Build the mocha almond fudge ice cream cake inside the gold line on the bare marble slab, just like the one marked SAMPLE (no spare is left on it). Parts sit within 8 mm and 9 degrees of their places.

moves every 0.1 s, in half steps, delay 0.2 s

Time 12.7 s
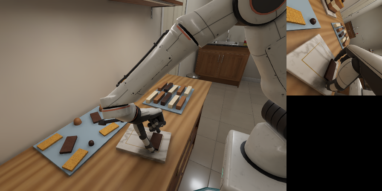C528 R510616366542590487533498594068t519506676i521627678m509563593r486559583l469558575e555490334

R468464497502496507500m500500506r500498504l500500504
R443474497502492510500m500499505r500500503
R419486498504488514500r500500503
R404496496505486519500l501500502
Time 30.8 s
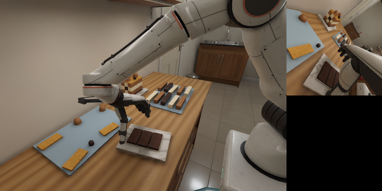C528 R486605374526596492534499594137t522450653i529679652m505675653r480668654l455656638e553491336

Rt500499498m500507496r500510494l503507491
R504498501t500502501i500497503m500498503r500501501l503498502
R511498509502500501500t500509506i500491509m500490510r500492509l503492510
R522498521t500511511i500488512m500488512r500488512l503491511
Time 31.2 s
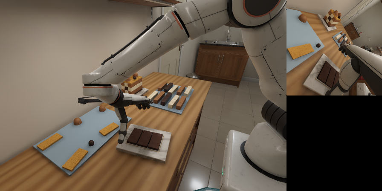C528 R486605374526596492534499594137t521448649i530684648m506684649r482684645l456679617e553491336

R541498539502502504500t500513512i500489512m500488512r500488511l503492509
R558498556502504507500t500511509i500489510m500488510r500488510l502490510
R570498566502506507500t500511507i500488510m500488510r500488510l501489510
R574498571502506507500i500486510m500488509r500489509l501489509
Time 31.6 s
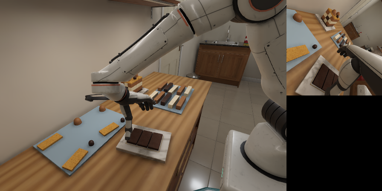C528 R494606382523597493535499594137t521462662i530670662m506669665r482669659l460667630e559487338

R575500575505504507500t500505503i500494504m500495504r500495504l500495504
R577498574505504507500t500503502i500494504m500496503r500496502l500496503
R578498575505506507500t500502501m500498501r500498501l500497502
R577498574505506507500t500503502
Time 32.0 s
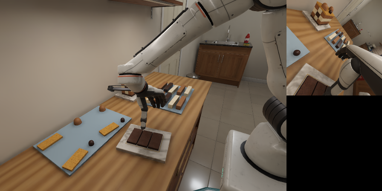C528 R510606398517598493539500592137t521471667i529659671m506659673r482660667l460658638e571482342

R575500572506506505500l500499501
R577500574506506505500t500502500i500497501m500498500
R575500572506504505500t501500500i501500500m500499500
R574498574506504505500t500503502m500501500
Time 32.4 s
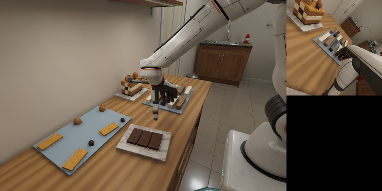C528 R526606414511599494543500590137t521474669i529656673m506657674r482658668l460655640e580478345

R574500574505506507500m500501500
R574500574506506508500
R577504574508506506500t500501500
R574506571507506504500
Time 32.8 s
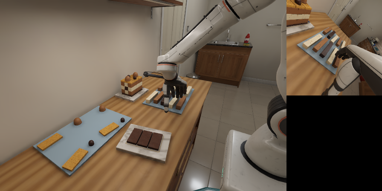C528 R542607431505600496546501589137t521477671i530656673m506657674r482658668l460655641e588477347

R567510566507504504500
R560512560506504505500
R544508544
R527504527504502501500
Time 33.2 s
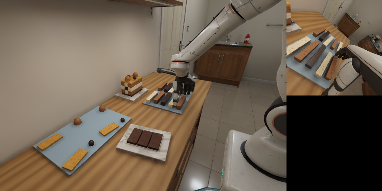C528 R557609445500600499548501587137t521477671i530656673m506657674r482658668l460655641e591477351

R511500512
hold
hold
hold
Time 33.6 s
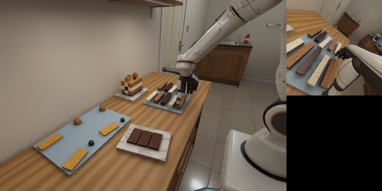C528 R561610449500600501549500587137t521477671i530656673m506657674r482658668l460655641e592477352

hold
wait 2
R500500497
hold
hold
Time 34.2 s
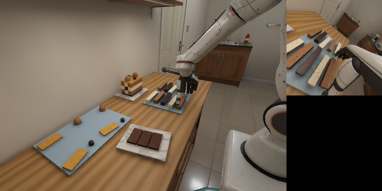C528 R561610449500600501549499587137t521477671i530656673m506657674r482658668l460655641e592477352

hold
R499514504501502498500
R498530509
R499532507
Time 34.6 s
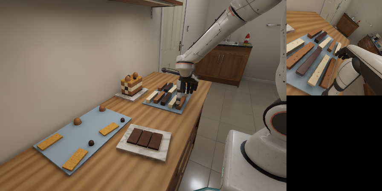C528 R560611449501600501550499587137t521477671i530656673m506657674r482658668l460655641e591478354

R502526504502500501500
R502518504
R503512505
hold
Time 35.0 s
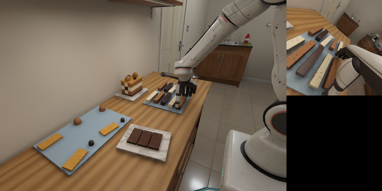C528 R560618451501600502550498587137t521477671i530656673m506657674r482658668l460655641e588480358

hold
R501498498
hold
Rt500501501i499497502m500497502r500497502l500497502
Rt500504503i499494503m500495503r500495503l500495503
Ri500494504m500495503r500494503l500495503
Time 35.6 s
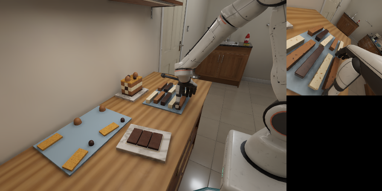C528 R561618452501600502550498587137t521477671i530656673m506657674r482658668l460655641e588480359

Rt500505503i500493503m500494503r500494503l500495503
Rt500499499m500495502r500495502l500496503
Ri500501500m500495501r500495501
Rm500495500r500495500
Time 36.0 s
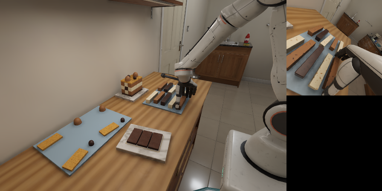C528 R561618452500600502550498587137t521480673i530650676m506650677r483651672l460649644e588480359

Rm500495500r500495500l500497502
Rm500495500r500495500l500497502
Rt500501500i500497501m500499500l500496502
Rt500505501i500495501
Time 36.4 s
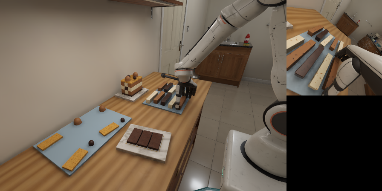C528 R561618452501600502550498587137t521478672i530651676m506645678r483644673l460645647e588480359

Rt500509502i500494502m500499500
Rt500507502
Rm500497501
Rt500503501i500495502m500496501
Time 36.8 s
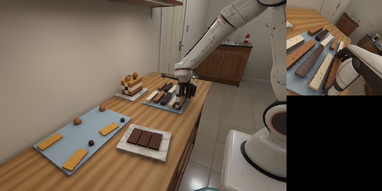C528 R561618452501600502550498587137t521481672i530648677m506646678r483642673l461639650e588480359

hold
hold
R501492498
R501482498
R500468497
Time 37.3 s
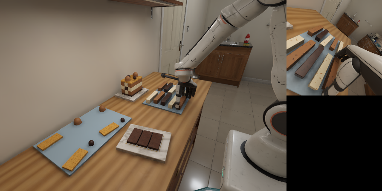C528 R561618452501600502550498587137t522481673i530648677m506645678r483642673l461639650e588480358

R495456493500504500500
R485452480500510500500
R474454466500518500500
R463466451498526499500
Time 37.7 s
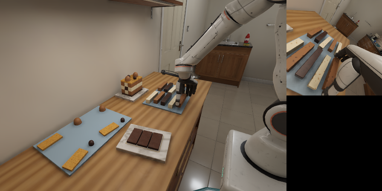C528 R560610450500600502552498585137t522481673i530648677m506645678r483642673l461639650e590478353

R452476439498534499500
R447486433498536499500
R446494430497536500500
R446498430497538500500
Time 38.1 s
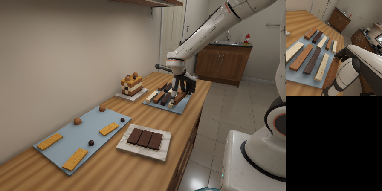C528 R551604439501600503569497572137t522481673i530648677m506645678r483642673l461639650e586478350

R446500430497538500500t498504501
R446502430497536500500
R448504431496536502500
R448502431497538503500
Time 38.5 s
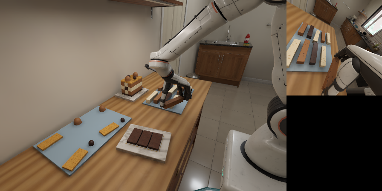C528 R539603424502600502587497549137t521480673i530648677m506645678r483642673l461639650e577481351

R448502431499538502500
R448502431497536500500
R446502430496538502500
R446502430497538503500
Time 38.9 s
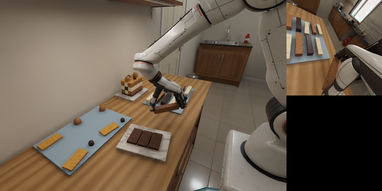C528 R527604409502600502597498522137t520480673i530648677m506645678r483642673l461639650e568485351

R446502430499538502500t501504501i499496501
R449502430499538502500
R450504432497536503500
R451502436497534503500
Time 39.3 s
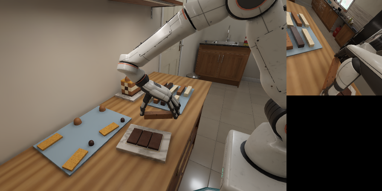C528 R514604393502600501600498494137t521480673i530648677m506644678r483642673l461639650e560490351

R458502444499530502500
R472500459499522502500
R485500474497514503500
R493500489
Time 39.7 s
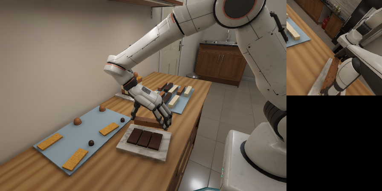C528 R504605380502600501595498470137t521480673i530647677m506644678r483642673l461639650e554493351

hold
R503498500t498505501m500498500
hold
hold
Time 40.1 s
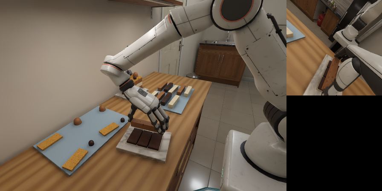C528 R502605378501600500594499466137t522480673i530647677m506644678r483642673l461639650e554494351

hold
R503498503
hold
hold
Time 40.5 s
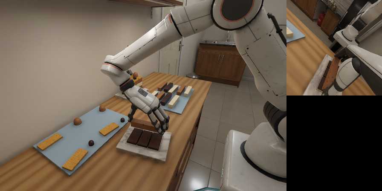C528 R502605378501600499594499466137t520480672i530647677m506644678r483642673l461639650e554493351

hold
R506514499504502498500
R508528499508502496500
R507530501505500497500
R504522501503500500500
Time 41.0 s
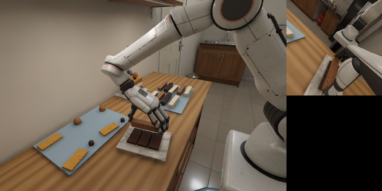C528 R503608378502600502594499465137t520480672i530647677m506644678r483642673l461639650e553495351

R504516501t501504501
R503510500500500500500
hold
hold
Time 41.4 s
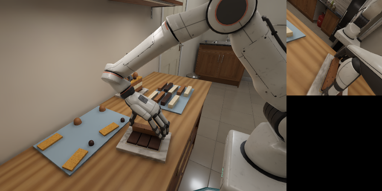C528 R503613378503600504594499465137t521480672i530647677m506644678r483642673l461639650e551496351

hold
R503500500t499504501i500498501m500499500l500502499
Rt500501500i500499500l500501500
R502500501t500499500i500501500m500501500r500501500
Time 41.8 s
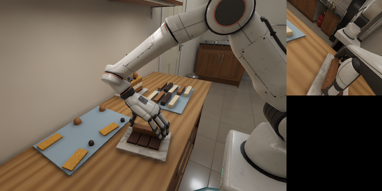C528 R503613378503600504594498465137t521479672i530647677m506644678r483642673l461639650e551496351

Rt500499499i500502499m500501500r500502500
R502498501t500499499i500503499m500503500r500503500l500502499
R503494500t500497498i500504498m500503500r500503500
R503488500t500495496i500509496m500507498r500507500l500505497
